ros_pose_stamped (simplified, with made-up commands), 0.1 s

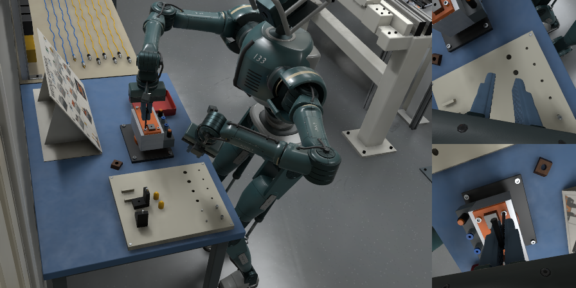R 472 18 152, 0 1 -100, 100 -7 0, 5. L 369 220 156, 0 -48 -88, -77 56 -31, 24. Base. Camera 821 1250 1155, -34 -68 -65, -93 34 13
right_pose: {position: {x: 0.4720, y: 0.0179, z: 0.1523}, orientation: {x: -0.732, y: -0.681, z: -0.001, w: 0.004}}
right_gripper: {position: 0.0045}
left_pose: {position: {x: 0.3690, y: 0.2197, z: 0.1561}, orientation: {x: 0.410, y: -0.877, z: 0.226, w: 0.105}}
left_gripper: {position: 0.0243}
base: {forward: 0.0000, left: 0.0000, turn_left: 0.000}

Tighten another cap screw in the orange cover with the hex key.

right_pose: {position: {x: 0.4714, y: 0.0187, z: 0.1553}, orientation: {x: -0.702, y: -0.712, z: -0.001, w: 0.004}}
right_gripper: {position: 0.0000}
left_pose: {position: {x: 0.3695, y: 0.2200, z: 0.1558}, orientation: {x: 0.410, y: -0.877, z: 0.226, w: 0.105}}
base: {forward: -0.0001, left: -0.0001, turn_left: 0.000}
